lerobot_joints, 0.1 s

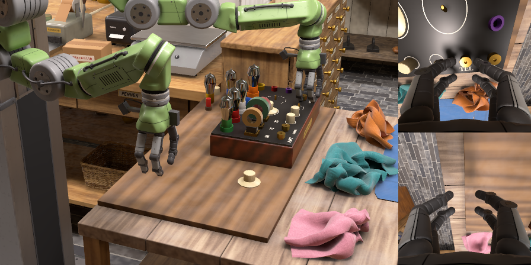R joints 11 -23 94 45 112 158 11, 472 -269 151, 0 0 -100, 0 100 0, 40, tips 18 -28 146, 18 28 146, -18 28 146, -18 -28 146. L joints 17 46 34 17 39 -113 -75, 675 367 106, 7 -1 -100, 9 100 0, 31, tips 19 23 146, 18 -24 146, -18 -23 147, -18 24 147. Torso joints 739. Base. Camera 1027 -1399 821, -34 84 -43, 93 37 0
{"right_j1.pos": 10.5, "right_j2.pos": -22.5, "right_j3.pos": 94.0, "right_j4.pos": 44.9, "right_j5.pos": 111.6, "right_j6.pos": 157.6, "right_j7.pos": 11.1, "right_grip.pos": 32, "right_thumb_x.pos": 18.4, "right_thumb_y.pos": -27.9, "right_thumb_z.pos": 146.2, "right_index_x.pos": 18.4, "right_index_y.pos": 27.9, "right_index_z.pos": 146.5, "right_middle_x.pos": -18.4, "right_middle_y.pos": 28.2, "right_middle_z.pos": 146.3, "right_ring_x.pos": -18.4, "right_ring_y.pos": -28.2, "right_ring_z.pos": 146.4, "left_j1.pos": 16.6, "left_j2.pos": 45.7, "left_j3.pos": 33.7, "left_j4.pos": 16.7, "left_j5.pos": 38.7, "left_j6.pos": -112.8, "left_j7.pos": -74.6, "left_grip.pos": 25, "left_thumb_x.pos": 18.7, "left_thumb_y.pos": 23.2, "left_thumb_z.pos": 146.3, "left_index_x.pos": 18.4, "left_index_y.pos": -23.7, "left_index_z.pos": 146.4, "left_middle_x.pos": -18.4, "left_middle_y.pos": -23.3, "left_middle_z.pos": 146.9, "left_ring_x.pos": -18.4, "left_ring_y.pos": 23.7, "left_ring_z.pos": 146.9, "t1.pos": 738.8, "forward.pos": 0.0, "left.pos": 0.0, "turn_left.pos": 0.0}

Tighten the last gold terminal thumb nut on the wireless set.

{"right_j1.pos": 10.5, "right_j2.pos": -22.5, "right_j3.pos": 93.6, "right_j4.pos": 45.2, "right_j5.pos": 111.7, "right_j6.pos": 157.4, "right_j7.pos": 11.2, "right_grip.pos": 32, "right_thumb_x.pos": 18.4, "right_thumb_y.pos": -28.1, "right_thumb_z.pos": 146.3, "right_index_x.pos": 18.4, "right_index_y.pos": 28.2, "right_index_z.pos": 146.5, "right_middle_x.pos": -18.4, "right_middle_y.pos": 28.5, "right_middle_z.pos": 146.5, "right_ring_x.pos": -18.4, "right_ring_y.pos": -28.5, "right_ring_z.pos": 146.5, "left_j1.pos": 16.6, "left_j2.pos": 46.0, "left_j3.pos": 33.6, "left_j4.pos": 15.7, "left_j5.pos": 36.4, "left_j6.pos": -111.3, "left_j7.pos": -54.3, "left_grip.pos": 24, "left_thumb_x.pos": 18.7, "left_thumb_y.pos": 22.2, "left_thumb_z.pos": 146.3, "left_index_x.pos": 18.4, "left_index_y.pos": -22.7, "left_index_z.pos": 146.4, "left_middle_x.pos": -18.4, "left_middle_y.pos": -22.7, "left_middle_z.pos": 147.0, "left_ring_x.pos": -18.4, "left_ring_y.pos": 22.2, "left_ring_z.pos": 146.8, "t1.pos": 740.4, "forward.pos": 0.0, "left.pos": 0.0, "turn_left.pos": 0.0}
